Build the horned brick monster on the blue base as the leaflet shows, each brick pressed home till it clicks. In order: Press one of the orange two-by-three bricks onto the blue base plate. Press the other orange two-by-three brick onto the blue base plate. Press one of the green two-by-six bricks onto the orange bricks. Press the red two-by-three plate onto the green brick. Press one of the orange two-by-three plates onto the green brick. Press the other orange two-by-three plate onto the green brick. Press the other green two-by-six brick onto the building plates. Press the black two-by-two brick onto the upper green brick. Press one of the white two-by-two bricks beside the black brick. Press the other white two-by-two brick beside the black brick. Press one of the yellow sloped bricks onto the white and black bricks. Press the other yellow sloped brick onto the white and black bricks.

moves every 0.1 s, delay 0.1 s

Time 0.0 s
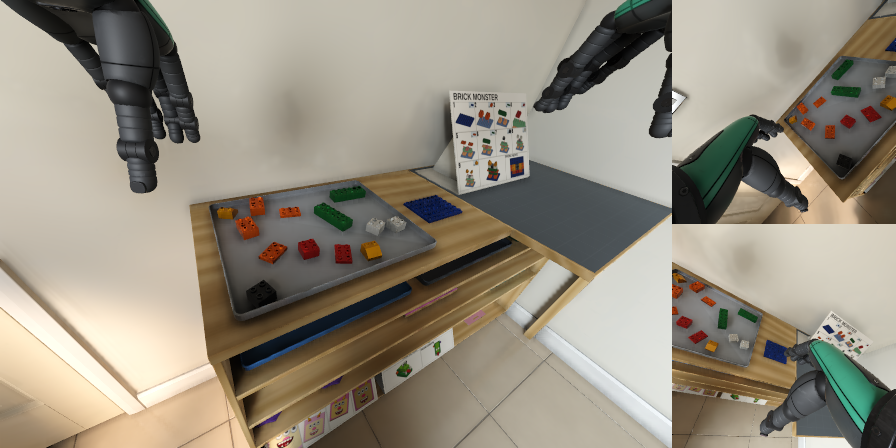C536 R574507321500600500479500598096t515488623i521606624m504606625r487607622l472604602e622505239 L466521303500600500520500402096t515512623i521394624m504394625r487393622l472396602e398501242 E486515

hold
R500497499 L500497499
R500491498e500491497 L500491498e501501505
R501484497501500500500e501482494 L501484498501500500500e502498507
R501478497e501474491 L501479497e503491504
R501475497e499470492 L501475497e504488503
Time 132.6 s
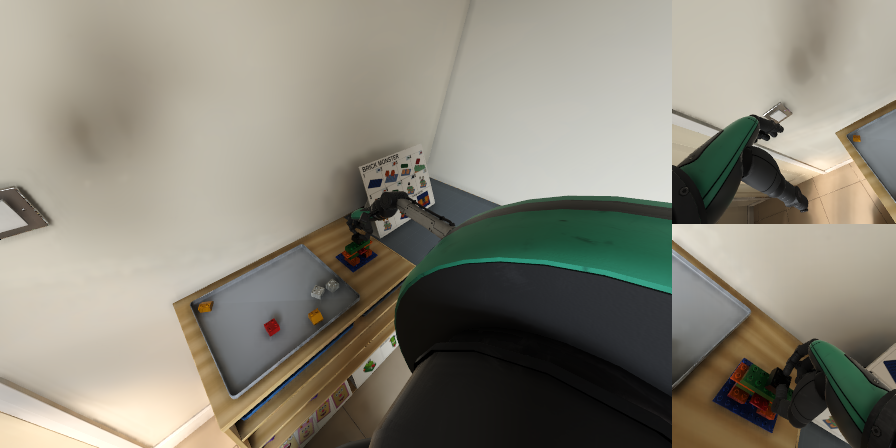C538 R526639409500600500434500575008t518531607i518562608m507545563r490543556l478542551e576578317 L404531302499600500570500428096t515512623i521394624m504394625r487393622l472396602e395538224 E455537

hold
Rm500499502
hold
hold
R501501498501500499500
R502503497501500498500
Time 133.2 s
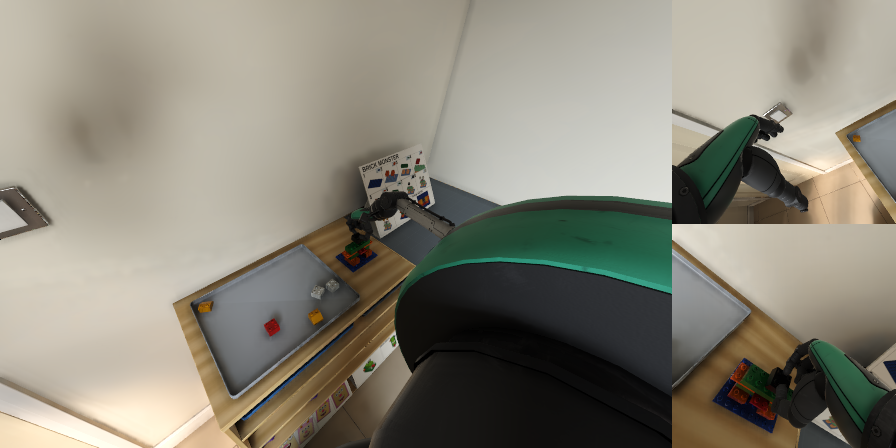C538 R526639409500600501434500575007t518531607i518562608m507544565r490542557l479542552e576578316 L404531302499600500570500428096t515512623i521394624m504394625r487393622l472396602e395538224 E455537

R501504498
R500504499
R500503499
hold
hold
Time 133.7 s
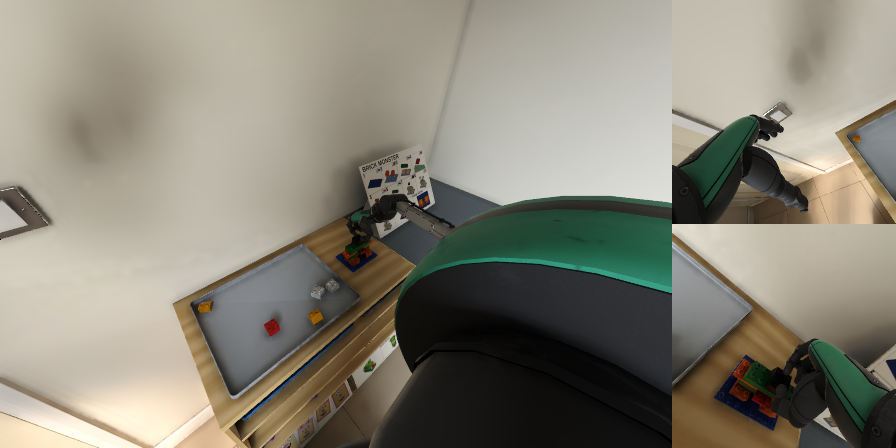C538 R526641408502600501434500575007t518531607i518562607m507544565r490542557l479542552e577578316 L404531302499600500570500428096t515512623i521394624m504394625r487393622l472396602e395538224 E455537

R501501500
R500502500
R499502500r500500501l500499501
R499502499t500505498i500494498m500500499r500501500
R499503499t500506498i501494498m500501499r500501499l500500499
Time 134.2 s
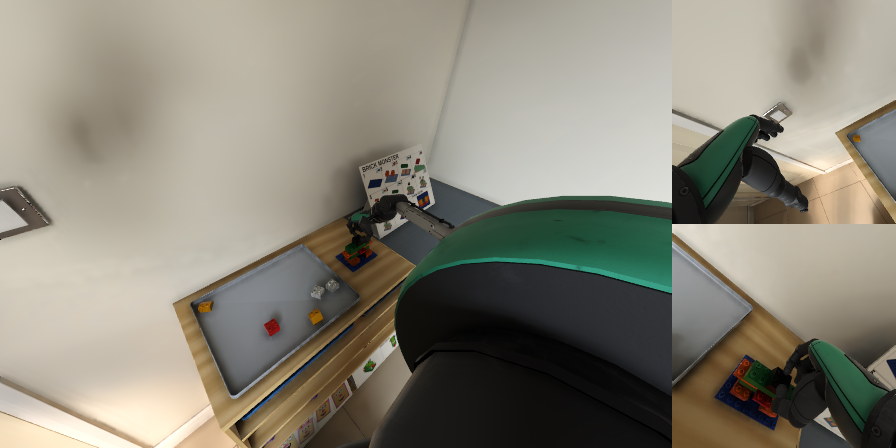C538 R526641409502600501434500575007t518531607i518562607m507544565r490542558l478541552e576578316 L404531302499600500570500428096t515512623i521394624m504394625r487393622l472396602e395538224 E455537

R500505499t500507497i501493497m500501498
R501507499t501508497i502492497
R501510499r500500499
R501511498
R500512498i501491496
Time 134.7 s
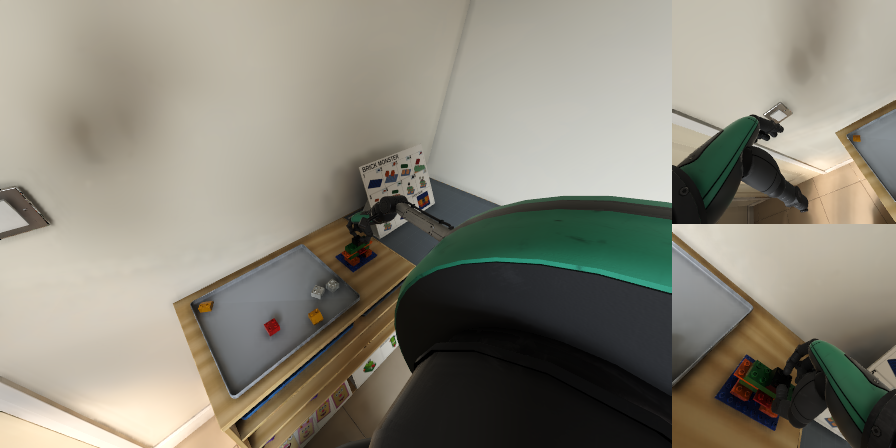C538 R526642409502600502434500575008t518531606i519562607m507545563r490543556l478541551e576579316 L404531302499600500570500428096t515512623i521394624m504394625r487393622l472396602e395538224 E455537

R500514497
R500500500
R500500501499500499500
R500501502t501509496
hold
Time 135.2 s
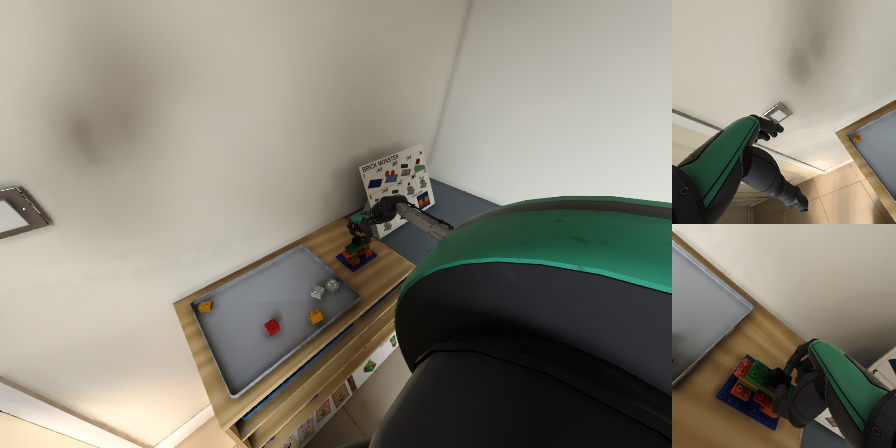C538 R526641408502600501434500575008t517530607i518562608m507545563r490543556l478541551e576579316 L404531302499600500570500428096t515512623i521394624m504394625r487393622l472396602e395538224 E455537

hold
hold
hold
Rt501506498i501495498
R500501499t500501500i500499500
R501500499t500499500i500501500
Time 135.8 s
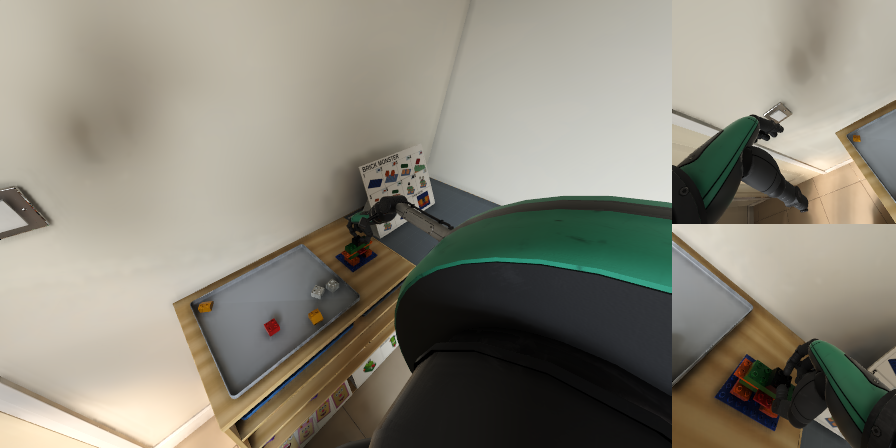C538 R526642408502600502434500575008t517531607i518562608m507545563r490543556l478541551e576579316 L404531302499600500570500428096t515512623i521394624m504394625r487393622l472396602e395538224 E455537

Rt500498500i500502500
Rt500497501i500503500
R500500500t500497500
hold
Rt500498500i499501500
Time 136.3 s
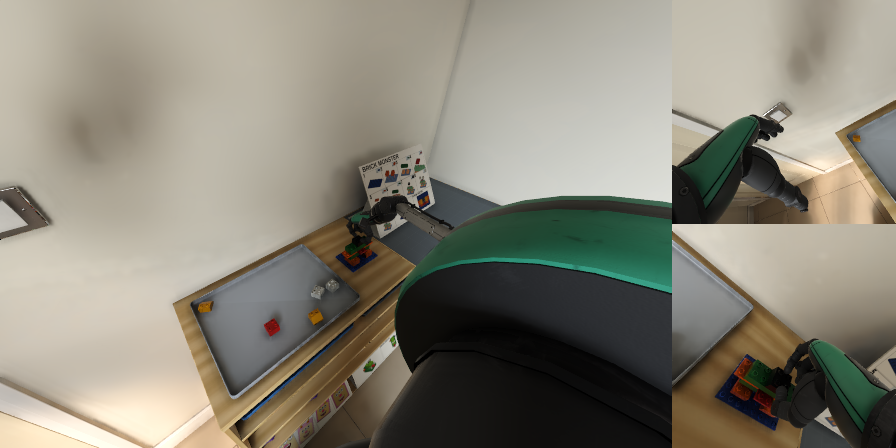C538 R526642408502600501434500575013t517527607i518565607m507545563r490543556l478541551e576578316 L404531302499600500570500428096t515512623i521394624m504394625r487393622l472396602e395538224 E455537

Ri499502500
hold
R499497499
R497489495500499500500i500500501
R492484488500498500500t500501500m500499503r500499502l500499501
R483487472500497500500m500500506r500497504l500499503
R475493458499495500500m500500506r500498506l501497504
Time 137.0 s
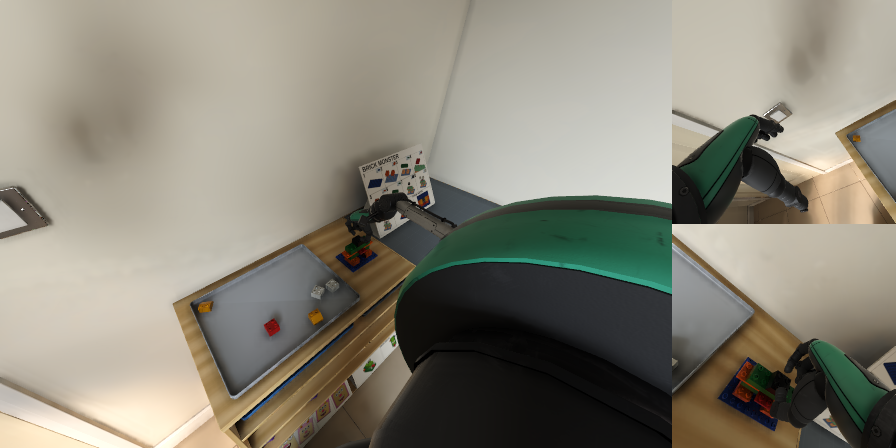C538 R523637404502600502433500574013t517527607i517566608m507544565r490542557l478541552e581577313 L404531302499600500570500428096t515512623i521394624m504394625r487393622l472396602e395538224 E455537

R471498452499494500500m500500506r500499504l501499505
R471501452499495501500m500499505
R471504453499495501500m500499504r500500502l500500503
R473512457499495501500r500500502
R480528468499494501500r500500502l500500502
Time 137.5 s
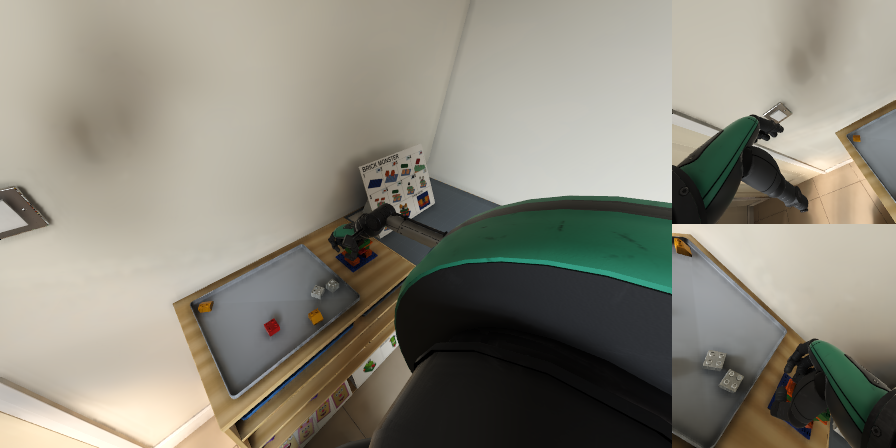C538 R508637380501600502426500567012t517528607i517566608m507543574r490540563l479539558e586580305 L404531302499600500570500428096t515512623i521394624m504394625r487393622l472396602e395538224 E455537

R487538481499495501500r500500502
R494535491499497500500r500500502
R499524497499498500500
R501512500
R500505500
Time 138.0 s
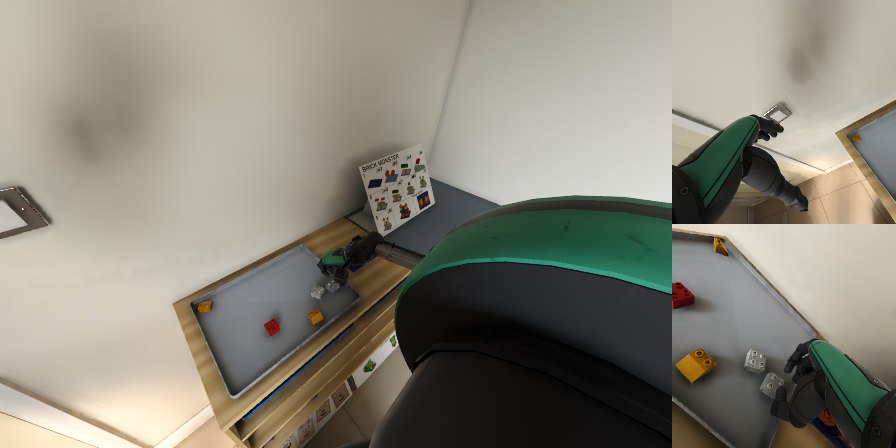C538 R503653372501600500422501562012t517528607i517566608m507543574r490540566l478539559e582585303 L404531302499600500570500428096t515512623i521394624m504394625r487393622l472396602e395538224 E455537

hold
R500500500
hold
hold
R501503500
R502506500501500501500
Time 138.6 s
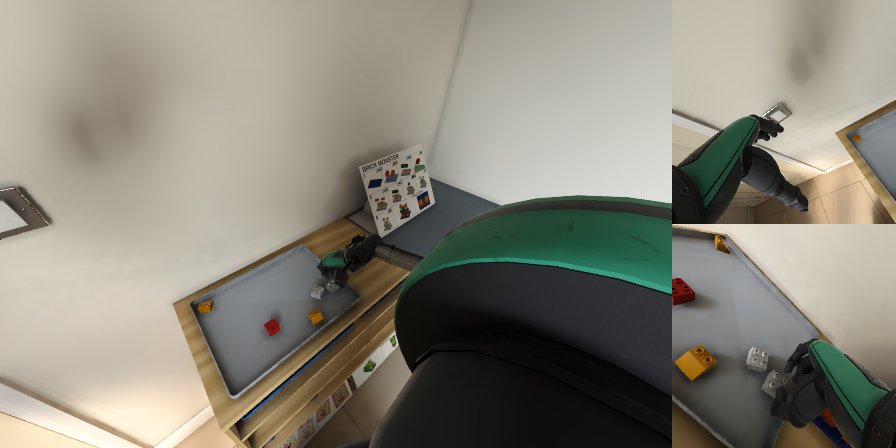C538 R503654372501600500422501562012t517528607i517566608m507543574r490540566l478539559e582585303 L404531302499600500570500428096t515512623i521394624m504394625r487393622l472396602e395538224 E455537

R501507500
R500507500
R500506500
R500505500
R500503500
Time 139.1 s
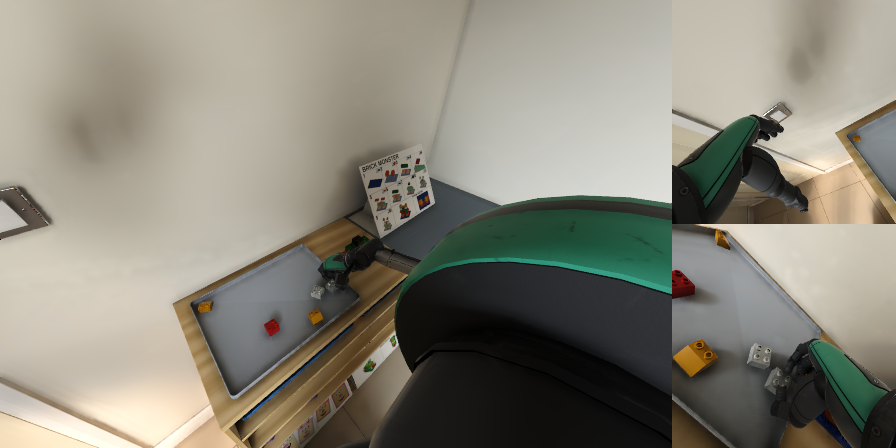C538 R503658372500600501422500562012t517528607i517566608m507543574r490540566l478539559e581586302 L404531302499600500570500428096t515512623i521394624m504394625r487393622l472396602e395538224 E455537

hold
hold
Rt500505500i500495500
hold
Ri501495500
Rt500499499i500499499
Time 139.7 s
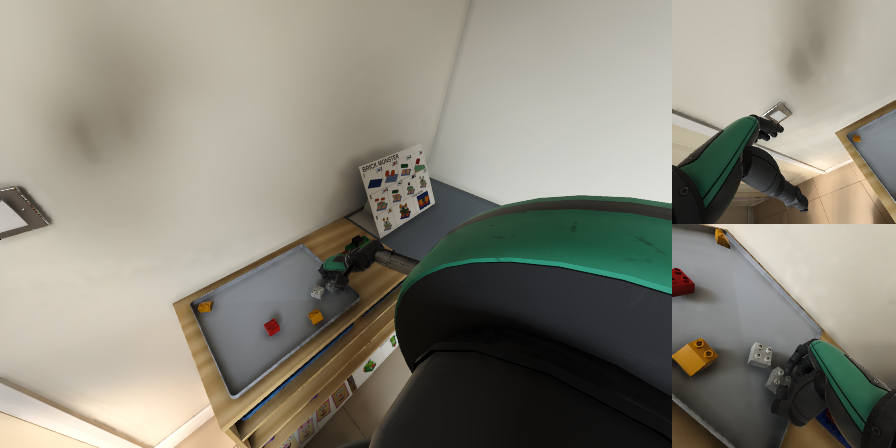C538 R503658372500600501422499562007t517531607i518563608m507543574r490540566l478539559e581587302 L404531302499600500570500428096t515512623i521394624m504394625r487393622l472396602e395538224 E455537

Rt500502498i501496498m500500499r500500499l501500499
Rt500505497i501494497m500500497r500500497l501500497
Rt500507497i501493497
Rt500508497i501492497m500500497r500500497l501500497
Rt501508497m500500497r500500497
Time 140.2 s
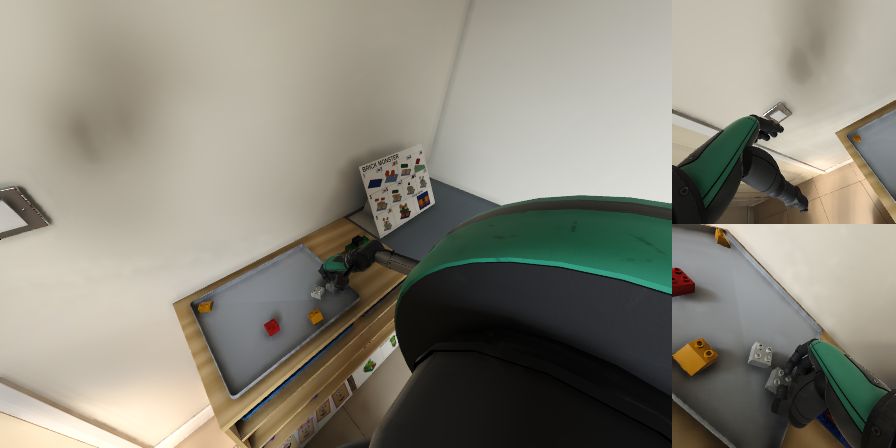C538 R503658372500600501422499562007t517531606i518562607m507543571r490540563l479539557e581587302 L404531302499600500570500428096t515512623i521394624m504394625r487393622l472396602e395538224 E455537

Rm500500497r500500497l500500498
Rm500500497r500500497l500500498
hold
Ri502491496m500500497r500501497l500501498
R500496500
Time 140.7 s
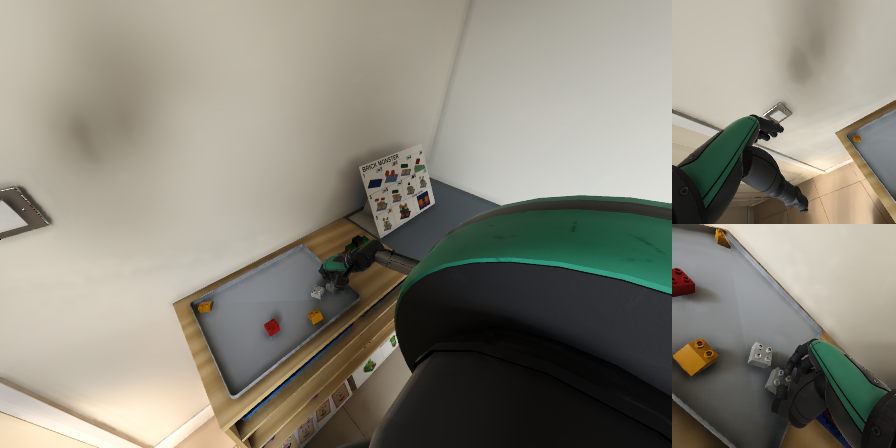C538 R503658372500600501422499562007t517531607i518562608m507544566r490540559l479540553e581587302 L404531302499600500570500428096t515512623i521394624m504394625r487393622l472396602e395538224 E455537

R500488500m500500497l500501498
R502473503500501500500t500507497i501493497m500501498r499501499l500501499
R506459508500502500500t500506497i500494497l500501499
R512455518500503500500i501494497m500501499r500501499l500501499
R520461530499504500500t500507497i501493497r500501499
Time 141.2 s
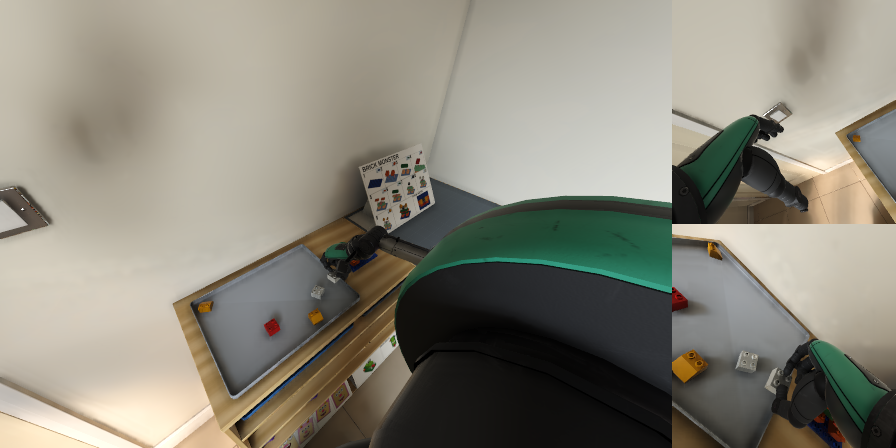C538 R506643376500600501424499565008t518530607i518562608m507545563r490542557l478541551e586580305 L404531302500600500570500428096t515512623i521394624m504394625r487393622l472396602e395538224 E455537

R526471539499504500500t501508496i502492496r500502499
R530481544500504499500
R531489546500504499500t501509496i502491496
R531494547500504500500
R532499547500505500500
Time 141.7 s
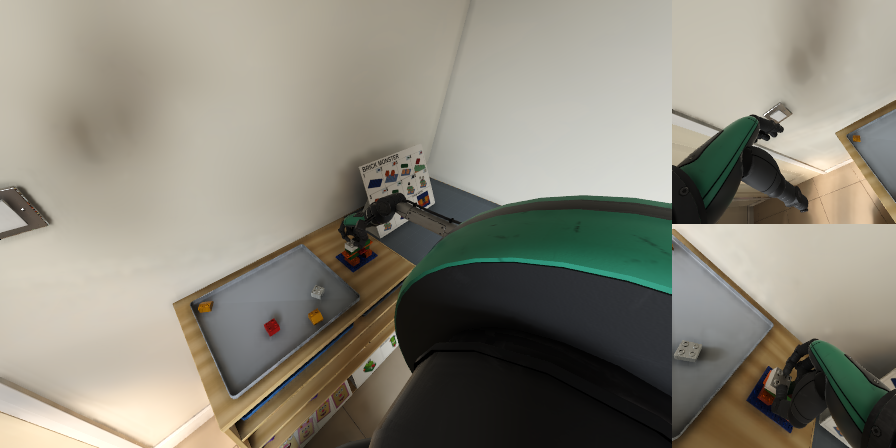C538 R522633399500600500429500570008t518530607i519562608m507545563r490543556l478542551e584574313 L404531302499600500570500428096t515512623i521394624m504394625r487393622l472396602e395538224 E455537

R532503547501505499500
R525508537501504499500
R514513521
R506514509501501500500
R502509502
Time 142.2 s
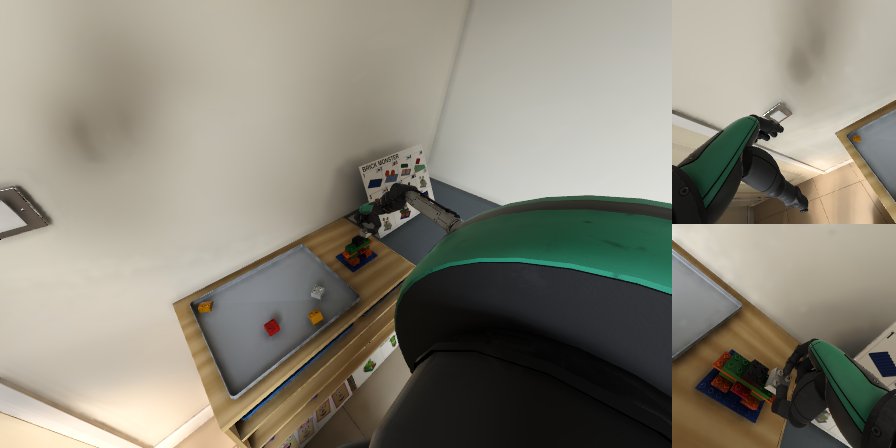C538 R533638415500600500433500574008t518530607i519562608m507545563r490543556l478542551e574575320 L404531302499600500570500428096t515512623i521394624m504394625r487393622l472396602e395538224 E455537

R500504500
hold
hold
hold
R499500499500501500500
R498501497
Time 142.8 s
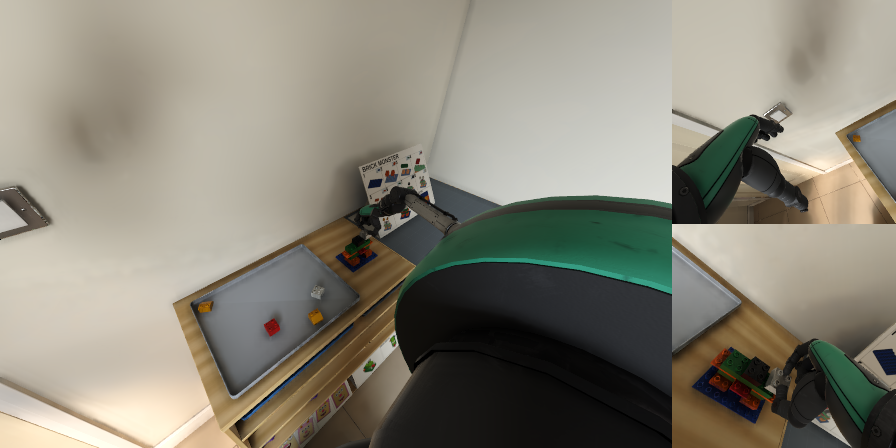C538 R533639415500600500433500574008t518530607i519562608m507545563r490543556l478542551e574576320 L404531302499600500570500428096t515512623i521394624m504394625r487393622l472396602e395538224 E455537

R498502496501501500500
R498502496501502500500
R498503497
R499502499
R500503499
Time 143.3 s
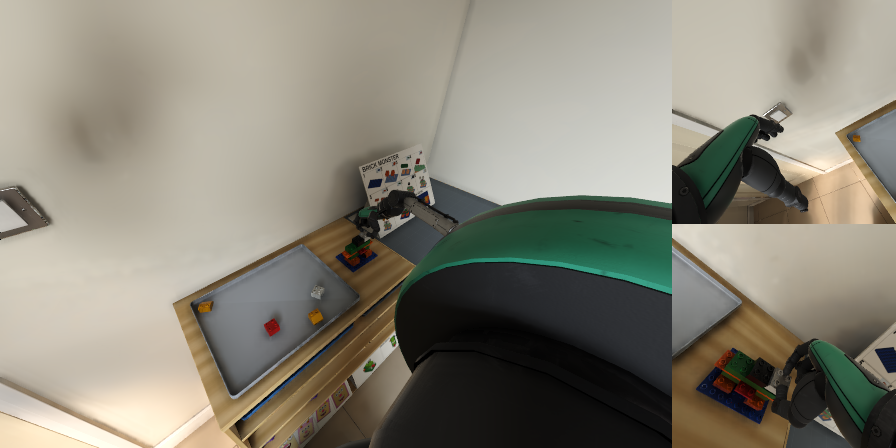C538 R532640413500600501435499576008t518530607i519562608m507545563r490543556l478542551e575577318 L404531302499600500570500428096t515512623i521394624m504394625r487393622l472396602e395538224 E455537

R500502499
R500503499
hold
R501504499
R501504500
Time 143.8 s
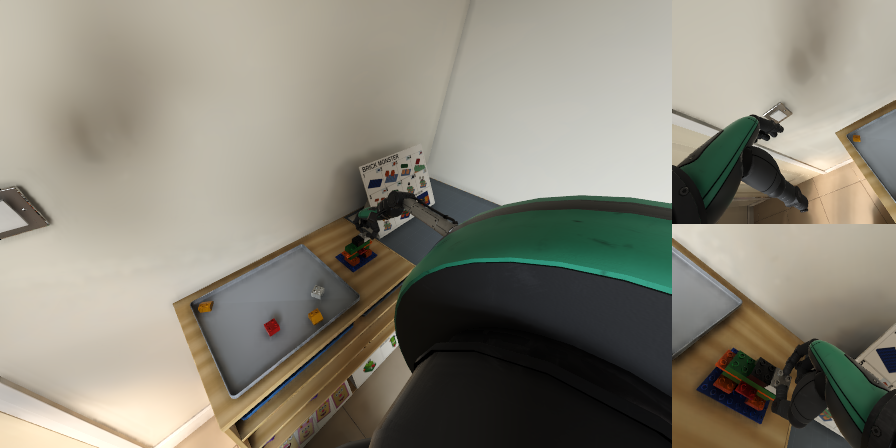C538 R532641414500600501435499576008t518531607i519562608m507545563r490543556l478542551e575577318 L404531302499600500570500428096t515512623i521394624m504394625r487393622l472396602e395538224 E455537

R500504500
R500505500
R500506499
R500508499
R500510499
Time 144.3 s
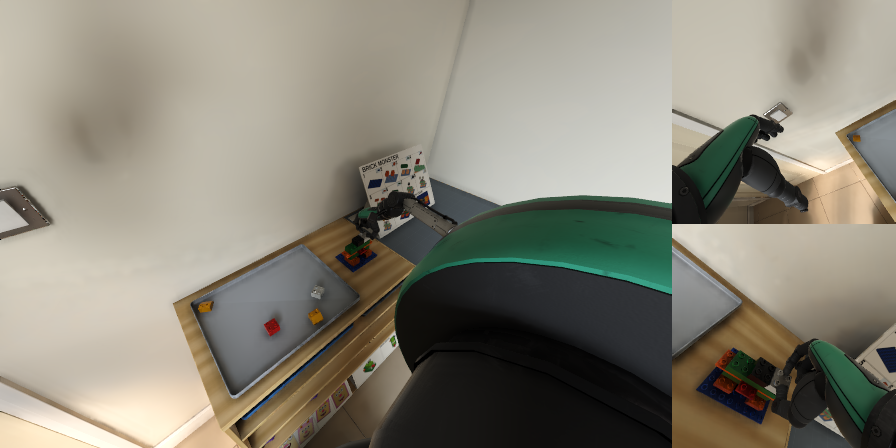C538 R532641414500600502435499576008t518531607i519562608m507545563r490543556l478542551e575577319 L404531302499600500570500428096t515512623i521394624m504394625r487393622l472396602e395538224 E455537

R500512498
R500512498
R500501501
R500500500
hold
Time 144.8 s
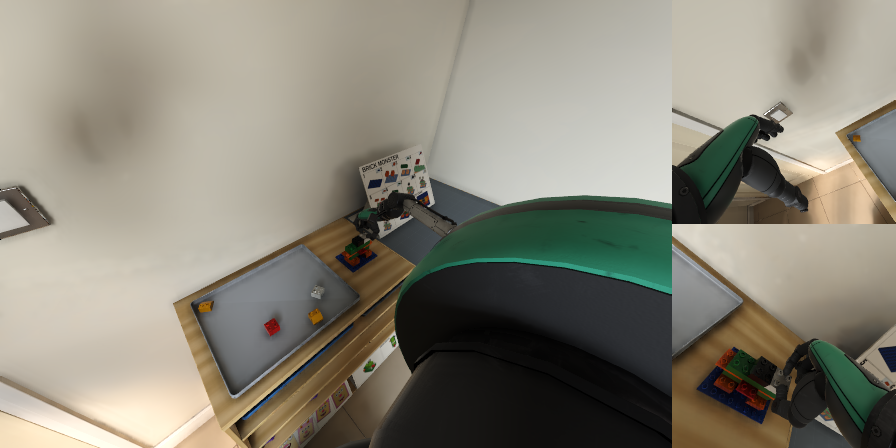C538 R532641413500600501435499576008t518530607i519562608m507545563r490543556l478542551e574577318 L404531302499600500570500428096t515512623i521394624m504394625r487393622l472396602e395538224 E455537

R500501500
hold
hold
Rt501506497i501493497
R500501499t500502499i500498499
Rt500499500i500501500
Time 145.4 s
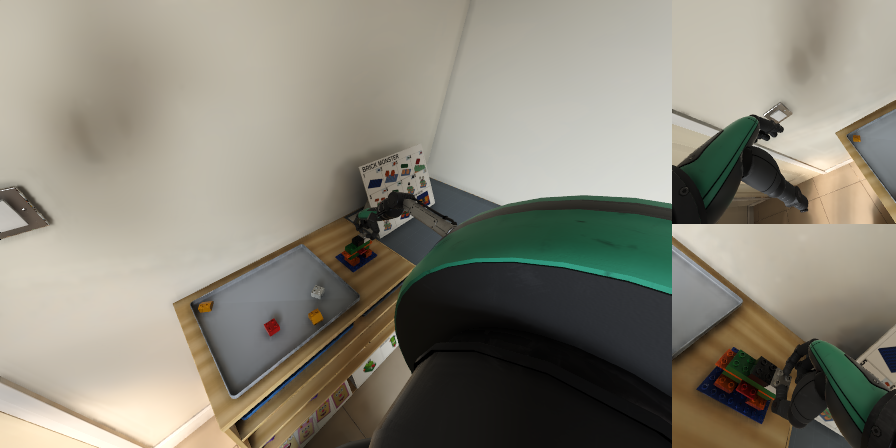C538 R532641413500600501435499576008t518530607i518562608m507545563r490543556l478542551e575577318 L404531302499600500570500428096t515512623i521394624m504394625r487393622l472396602e395538224 E455537

Rt500498500i500502500
Rt500497500i500502500
Rt500497501i500503501
R500500500t500497500
Ri500503501
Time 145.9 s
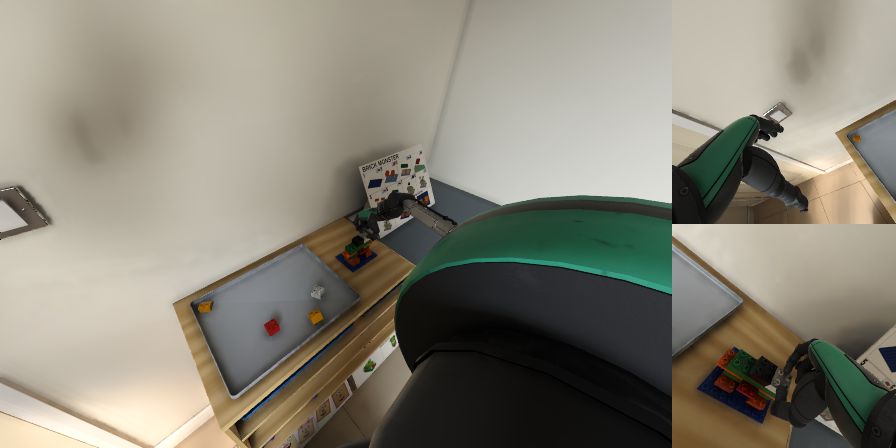C538 R532642413500600501435499576012t518527607i519564608m507545563r490543556l478542551e575577318 L404531302499600500570500428096t515512623i521394624m504394625r487393622l472396602e395538224 E455537

Rt500498500
Rt500501500i499503500
R500497500
R497490497500499500500i499502501
R493485491500497500500i500501500m500499503r500499502l500499501
R482487477500494500500i500499500m500499507r500496504l501498505
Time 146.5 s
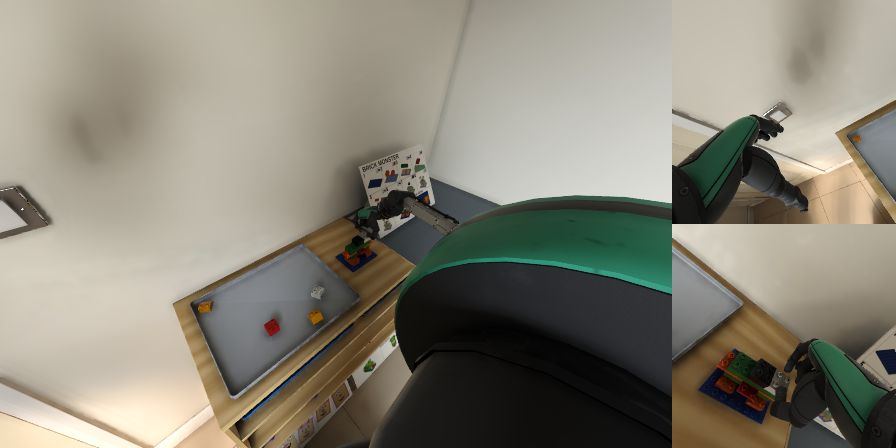C538 R531638411500600501433499575013t518527607i518567608m507545563r490543556l478541551e577576317 L404531302499600500570500428096t515512623i521394624m504394625r487393622l472396602e395538224 E455537

R472492465499491500500m500498507r500499505l500499504
R467496460499489500500m500500506r500499503l501498504
R466498460499489501500m500500505r500501504l500499504
R466500460499489501500l501499504
R466501460499489500500r500501503
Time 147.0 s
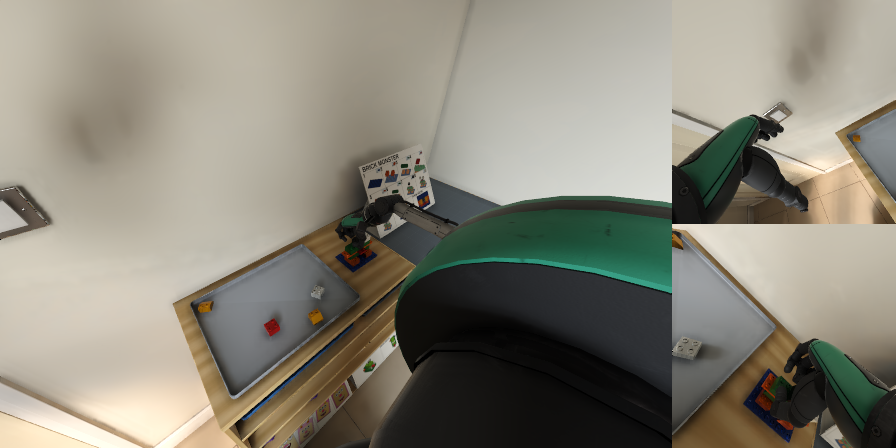C538 R514636392500600501421499561012t518528607i518566608m507543573r490541563l479539558e583576312 L404531302499600500570500428096t515512623i521394624m504394625r487393622l472396602e395538224 E455537

R467501460499489500500r500500502
R467502460499489500500
R467506460500489500500r500499501
R469512463500489501500
R477525472499489501500r500499501
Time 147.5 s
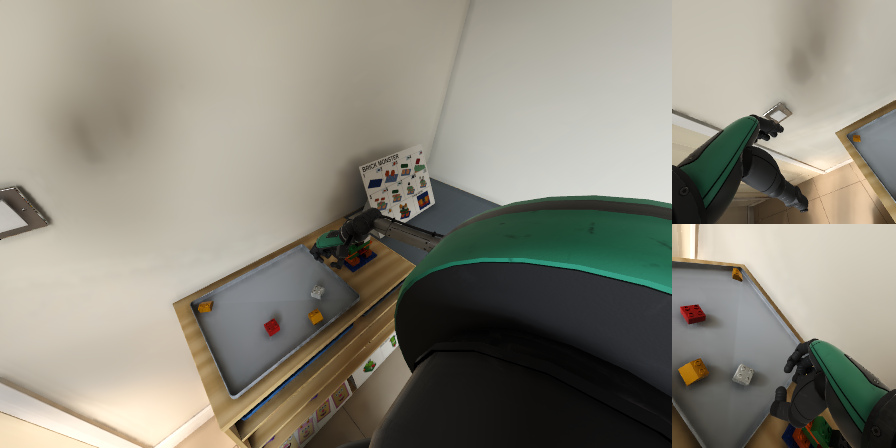C538 R496639371500600501410500543012t518528607i518566608m507543574r490541565l479539559e582579310 L404531302499600500570500428096t515512623i521394624m504394625r487393622l472396602e395538224 E455537

R485535482499490500500
R492533492499492500500
R497523498500495501500
R500512500
R501506499
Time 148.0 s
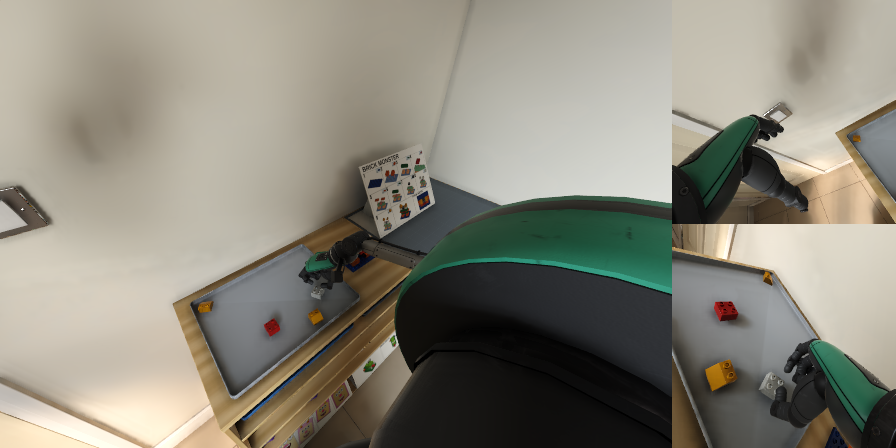C538 R491653366500600500405500532012t518528607i518566608m507543574r490540566l479539559e577585309 L404531302499600500570500428096t515512623i521394624m504394625r487393622l472396602e395538224 E455537

hold
hold
hold
R501504501
R502508501
R501509500
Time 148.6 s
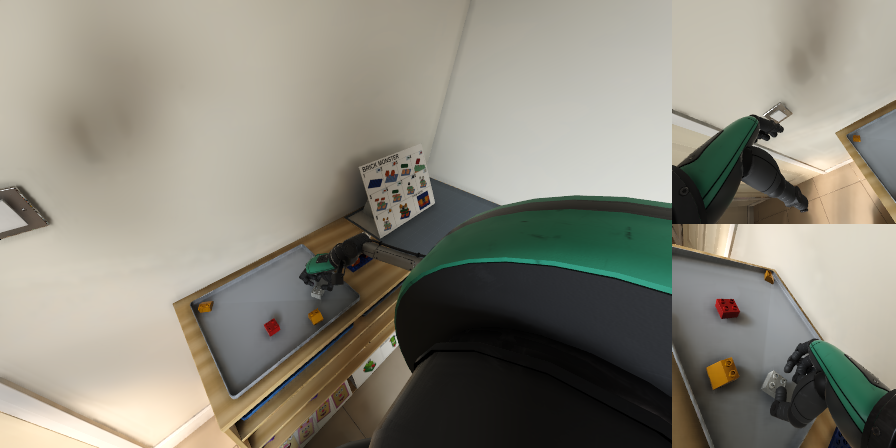C538 R492655366500600500405500532012t518528607i518566608m507543574r490540566l479539559e577586308 L404531302499600500570500428096t515512623i521394624m504394625r487393622l472396602e395538224 E455537

R500508500
R500507500
R500506500
hold
R500502499500501499500
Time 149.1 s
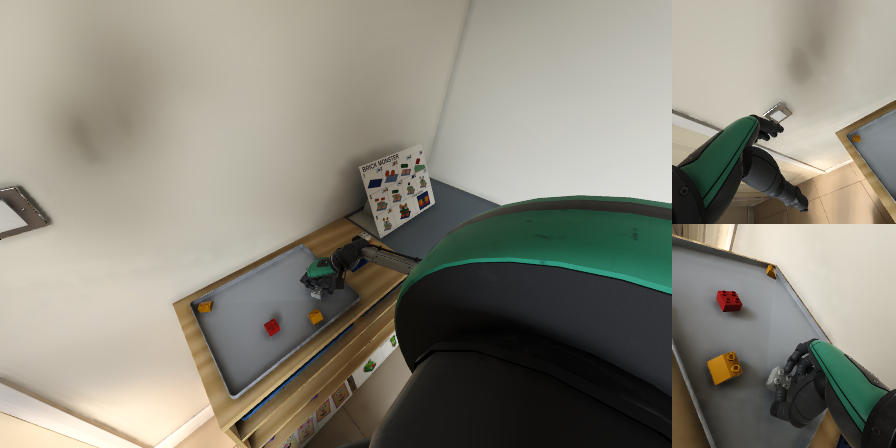C538 R492658366500600500405500532012t518528606i518566607m507543574r490540566l479539559e575587308 L404531302499600500570500428096t515512623i521394624m504394625r487393622l472396602e395538224 E455537

hold
hold
Rt500503500i500498501
Rt500505500i500496501
Ri500496500
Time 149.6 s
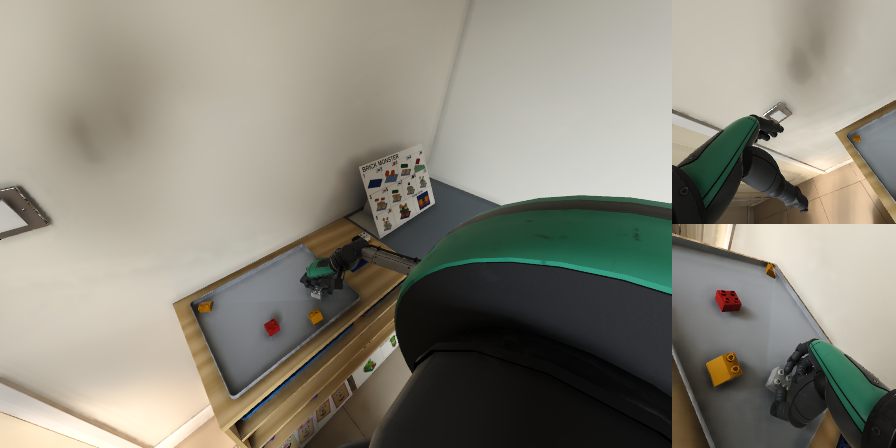C538 R492658366500600500406500533010t518529606i518564607m507543574r490540566l479539559e575587308 L404531302499600500570500428096t515512623i521394624m504394625r487393622l472396602e395538224 E455537

Rt500503500i500495500
Rt500500499i500498499
R501502500t501503498i501496498m500500498r500500498l500501498
Rt500507497i501493497m500500497r500500497
Rt500507497m500500497r500500497l501500497
Rt500508497i501492497m500500497r500500497l501500498
Rm500500497r500500497l501500498
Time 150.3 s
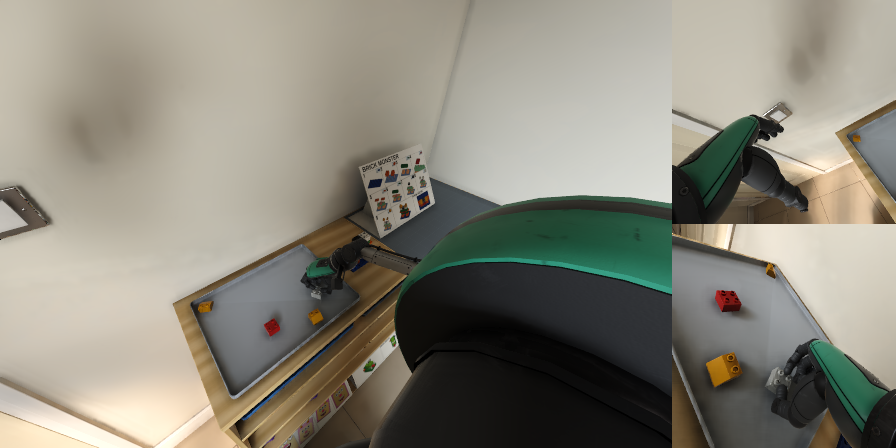C538 R492658366500600500406500533007t518531606i518562607m507543571r490540563l479539556e575587308 L404531302499600500570500428096t515512623i521394624m504394625r487393622l472396602e395538224 E455537

Rm500500497r500500497l500500498
hold
Rm500500497r500500497l500500498
hold
Rm500500497r500501498l500501498
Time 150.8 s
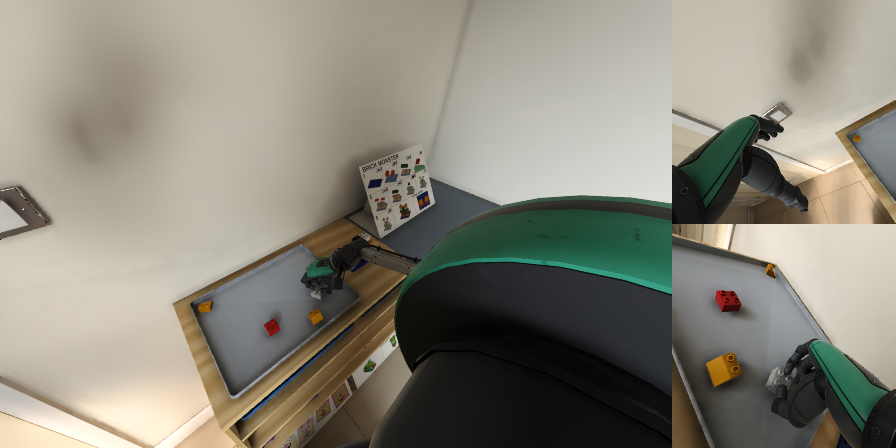C538 R492658366500600500406500533007t518531607i518562607m507543566r491540558l479539553e575587308 L404531302499600500570500428096t515512623i521394624m504394625r487393622l472396602e395538224 E455537

R501500500
R501493499
R501483500t500507497i501493497m500501499r499501499l500501499
R503468504500504500500t500504498i501495498
R507457508500509500500i501496498r499502499
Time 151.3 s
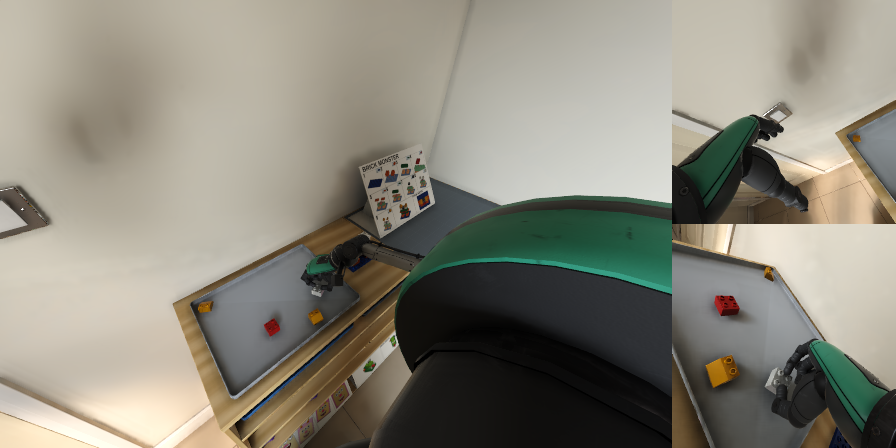C538 R492651367500600500406500535007t518531607i518562608m507544563r490541557l478541551e578584309 L404531302500600500570500428096t515512623i521394624m504394625r487393622l472396602e395538224 E455537

R513458517500512500500m500500501r500501500
R519465526500512500500t500505498i501495498r500501500
R525475534500512500500t500506497i501494497m500501500
R528483538500513499500t500505498i501495498r500501499l500501500
R529491540500513499500t500504498i500496498
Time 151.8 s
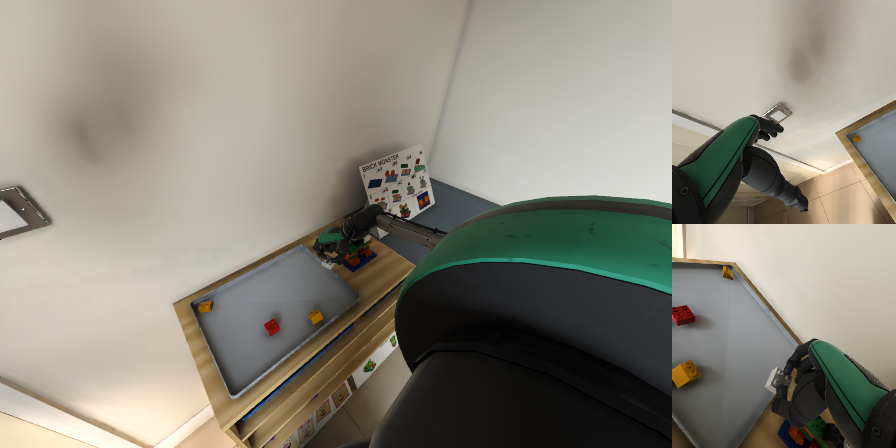C538 R503634382500600500417500556008t518531607i518562608m507545564r490543556l478541551e584576311 L404531302500600500570500428096t515512623i521394624m504394625r487393622l472396602e395538224 E455537

R529495542500513500500m500500501r500500501l500500501
R529501541500513500500
R528506538500512499500t500505498i501495498
R518512526501509499500t500506497i501494497m500500499r500500499l501500500
R508515512501506500500i501493497
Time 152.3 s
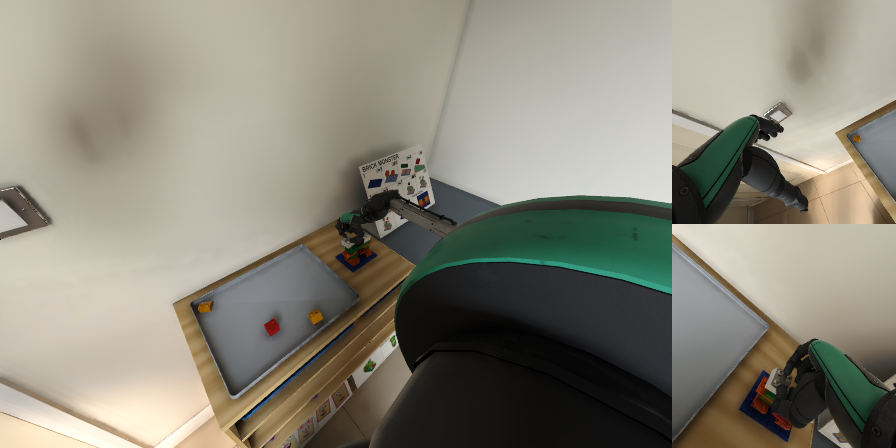C538 R518636401501600500431501572008t517531607i518562608m507545564r490543557l478541552e580576315 L404531302499600500570500428096t515512623i521394624m504394625r487393622l472396602e395538224 E455537

R502511503t501507496l500500499
R500506500t500505498i501495498m500500499
Rt500504498i501496498m499500500
Rm500500501r500500501l501500501
hold
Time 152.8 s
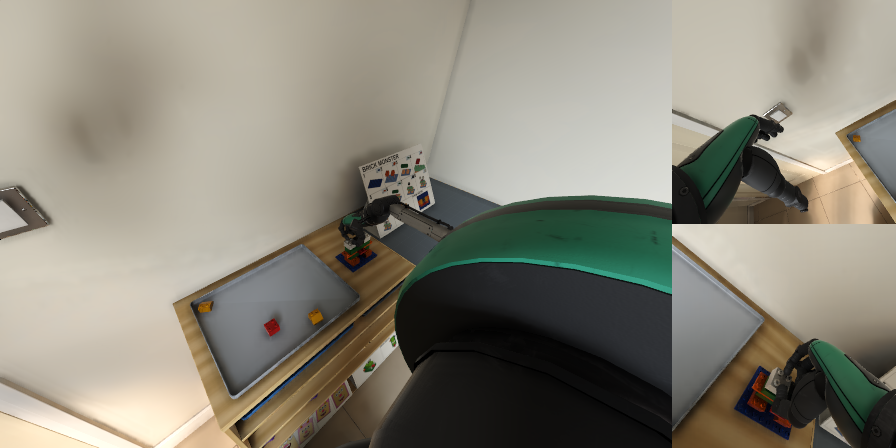C538 R518639402501600500433500574008t518531607i518562608m506545564r490543557l478541552e579577315 L404531302499600500570500428096t515512623i521394624m504394625r487393622l472396602e395538224 E455537

Rm500499501
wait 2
R501500500
R502501502501501500500
R503501503
R503501502501501500500
R503502502
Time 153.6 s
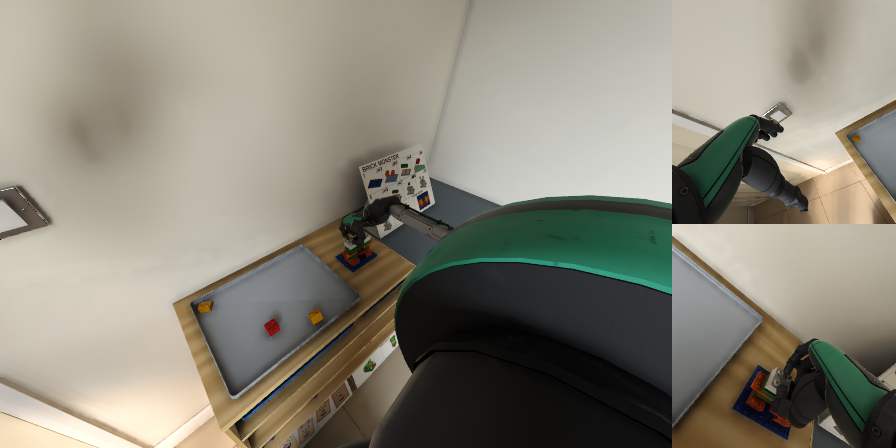C538 R519639403501600501433500575007t518531607i518562608m506544564r490543558l479541552e579577314 L404531302499600500570500428096t515512623i521394624m504394625r487393622l472396602e395538224 E455537

R501503501
R500502500
R501502500
hold
R500501500
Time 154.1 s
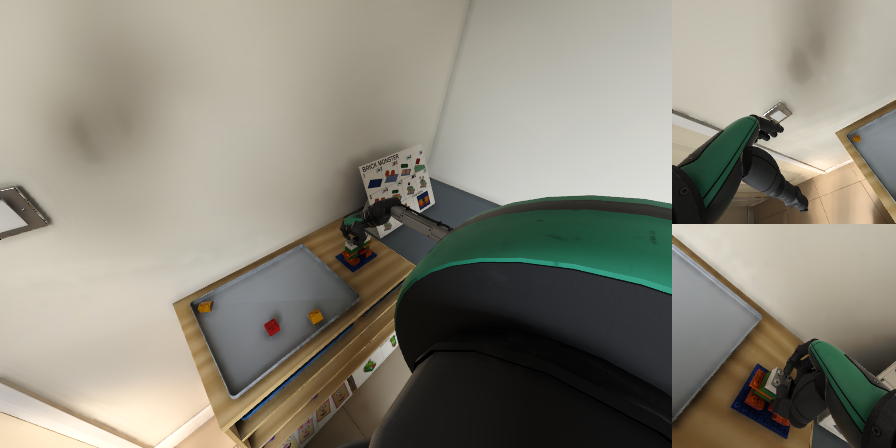C538 R520641403501600502434499575007t518531607i518562608m506544564r490543558l479541552e578578314 L404531302499600500570500428096t515512623i521394624m504394625r487393622l472396602e395538224 E455537

R499502500m500500501
R499502499i501495498
R500502499m500501500
R501503499t500505498i501493497m500501499r500500499
R501504499500500500500t500506498m500501498l500500499
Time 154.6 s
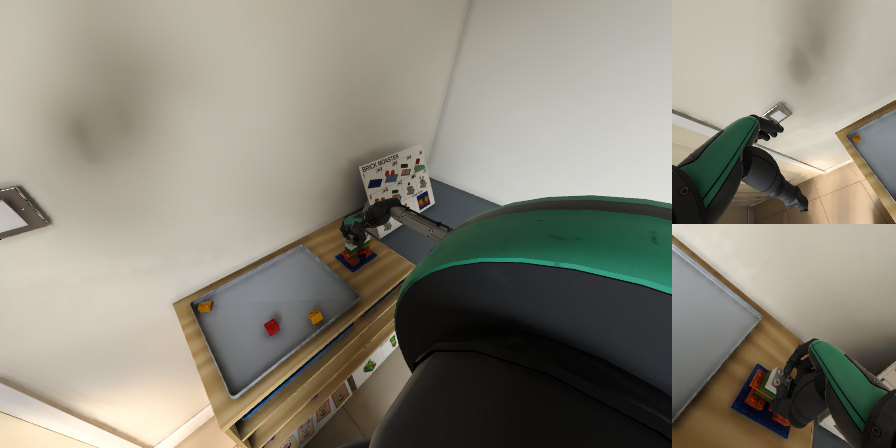C538 R520641403500600502434499575008t518531606i518562608m506545565r490543557l479541552e578578314 L404531302499600500570500428096t515512623i521394624m504394625r487393622l472396602e395538224 E455537

R501506499t500507497i501492496
R501509499500500500500t501508497i502491496
R501511499r499501499
R500511499
R500501501500500500500
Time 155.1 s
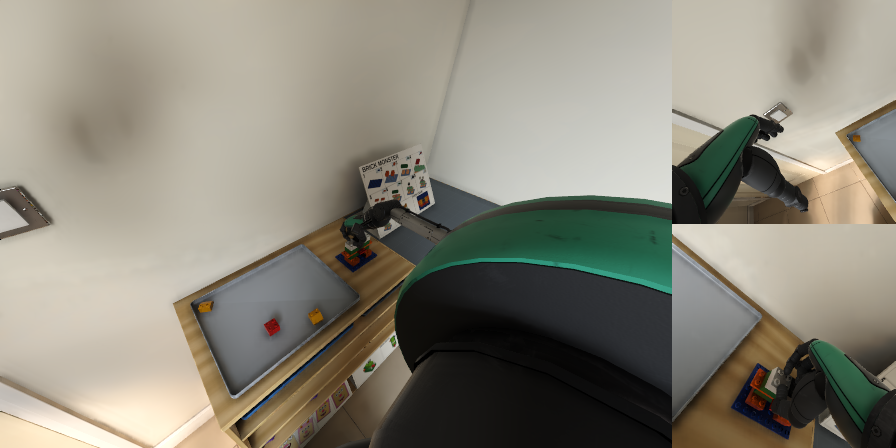C538 R520642404500600503434498575008t518531606i518563607m506545563r490543556l478542551e578579315 L404531302499600500570500428096t515512623i521394624m504394625r487393622l472396602e395538225 E455537

R500500500
hold
R500501500
hold
hold
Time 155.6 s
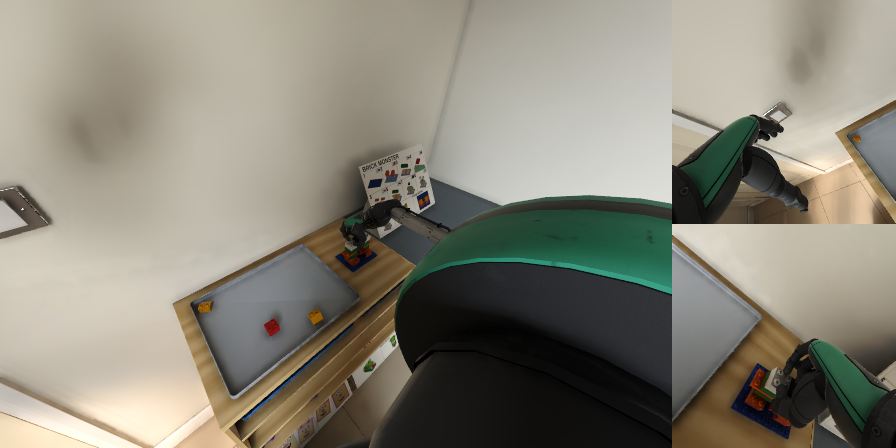C538 R520641403500600503434498575008t518531607i518562608m506545563r489543556l478542551e578578314 L404531302499600500570500428096t515512623i521394624m504394625r487393622l472396602e395538224 E455537

Ri501492496
R500501499499500500500t500504498i500496498
Rt500499500i501500500
Ri500501500
Rt500498500i500502500
Rt500497500i500503500
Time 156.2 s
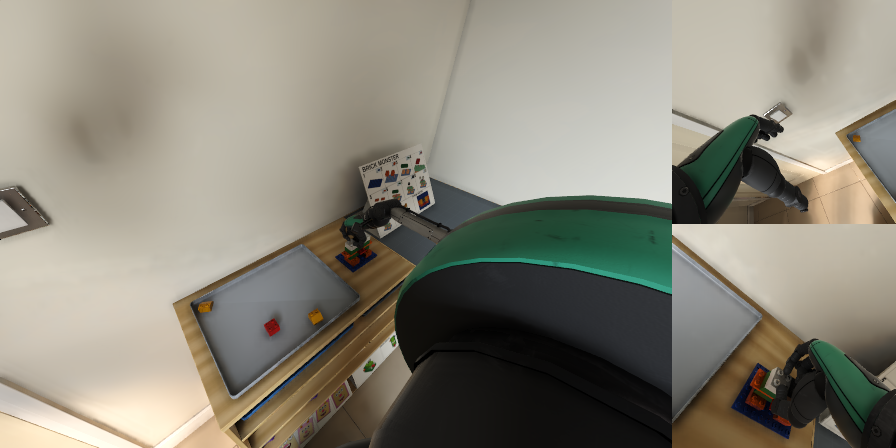C538 R520642403500600502434499575009t518530606i518563607m506545563r489543556l478542551e578578314 L404531302499600500570500428096t515512623i521394624m504394625r487393622l472396602e395538224 E455537

Rt500496501i500504501
hold
Ri499503501
R500500500t500498500
hold
R499494498500498500500
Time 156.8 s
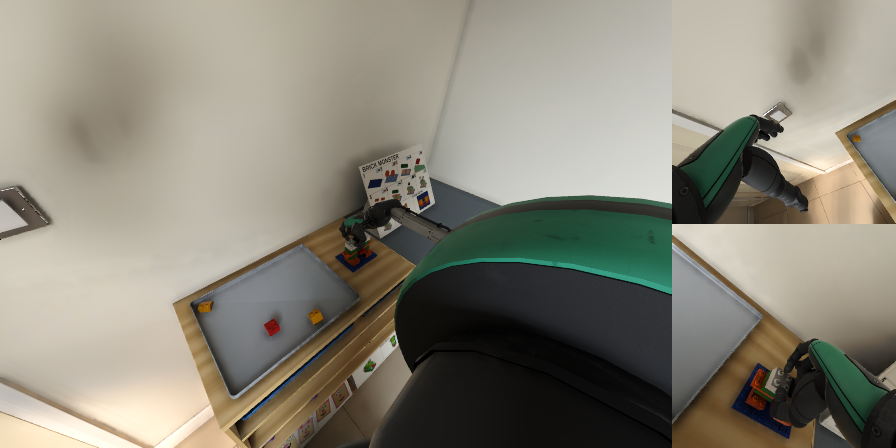C538 R520641403500600502434499575015t518526607i518566608m506545563r489543556l478542551e578578314 L404531302499600500570500428096t515512623i521394624m504394625r487393622l472396602e395538224 E455537

R498486494500494500500t500501500
R491484482500486500500m500499503r500498502l500499501
R483488466500477500500i500499500m500499506r500499503l500499503
R477493456499471500500m500500506r500498507
R476497452499469500500m500500506l501499506
